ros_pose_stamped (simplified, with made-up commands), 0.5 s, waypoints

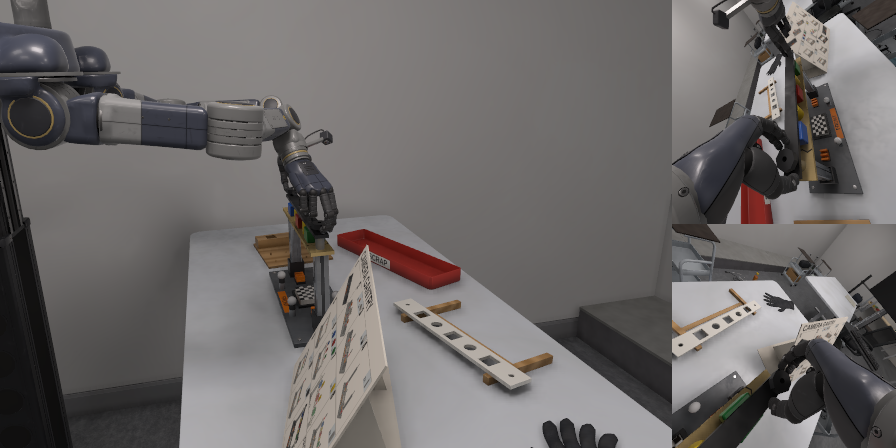R 549 -87 1017, 0 0 -100, 38 -93 0, 44, tips 15 17 124, 23 76 125, 6 76 125, -10 40 66, -22 39 60. L 547 262 1019, 0 0 -100, -37 93 0, 45, tips 15 -17 124, 24 -77 125, 6 -76 126, -10 -40 66, -21 -39 59. Base. Camera 334 -1144 1340, 22 93 -29, 97 -24 -2
right_pose: {position: {x: 0.5486, y: -0.0866, z: 1.0175}, orientation: {x: -0.981, y: -0.192, z: 0.002, w: 0.000}}
right_gripper: {position: 0.0444}
right_thumb: {thumb_x: 0.0147, thumb_y: 0.0167, thumb_z: 0.1239}
right_index: {index_x: 0.0234, index_y: 0.0758, index_z: 0.1254}
right_middle: {middle_x: 0.0064, middle_y: 0.0764, middle_z: 0.1252}
right_ring: {ring_x: -0.0101, ring_y: 0.0400, ring_z: 0.0663}
right_little: {little_x: -0.0216, little_y: 0.0388, little_z: 0.0595}
left_pose: {position: {x: 0.5467, y: 0.2616, z: 1.0192}, orientation: {x: -0.190, y: 0.982, z: -0.001, w: 0.000}}
left_gripper: {position: 0.0447}
left_thumb: {thumb_x: 0.0145, thumb_y: -0.0169, thumb_z: 0.1241}
left_index: {index_x: 0.0237, index_y: -0.0768, index_z: 0.1253}
left_middle: {middle_x: 0.0065, middle_y: -0.0764, middle_z: 0.1255}
left_ring: {ring_x: -0.0096, ring_y: -0.0400, ring_z: 0.0657}
left_little: {little_x: -0.0214, little_y: -0.0389, little_z: 0.0593}
base: {forward: 0.0000, left: 0.0000, turn_left: 0.000}

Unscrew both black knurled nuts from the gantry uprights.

right_pose: {position: {x: 0.5495, y: -0.0877, z: 1.0181}, orientation: {x: -0.997, y: 0.081, z: 0.001, w: 0.002}}
right_gripper: {position: 0.0452}
right_thumb: {thumb_x: 0.0148, thumb_y: 0.0163, thumb_z: 0.1239}
right_index: {index_x: 0.0237, index_y: 0.0764, index_z: 0.1254}
right_middle: {middle_x: 0.0065, middle_y: 0.0769, middle_z: 0.1251}
right_ring: {ring_x: -0.0101, ring_y: 0.0401, ring_z: 0.0660}
right_little: {little_x: -0.0213, little_y: 0.0387, little_z: 0.0595}
left_pose: {position: {x: 0.5463, y: 0.2613, z: 1.0191}, orientation: {x: 0.084, y: 0.996, z: 0.000, w: 0.001}}
left_gripper: {position: 0.0450}
left_thumb: {thumb_x: 0.0146, thumb_y: -0.0170, thumb_z: 0.1241}
left_index: {index_x: 0.0236, index_y: -0.0767, index_z: 0.1253}
left_middle: {middle_x: 0.0062, middle_y: -0.0774, middle_z: 0.1255}
left_ring: {ring_x: -0.0096, ring_y: -0.0401, ring_z: 0.0653}
left_little: {little_x: -0.0213, little_y: -0.0388, little_z: 0.0593}
base: {forward: -0.0007, left: -0.0006, turn_left: 0.001}
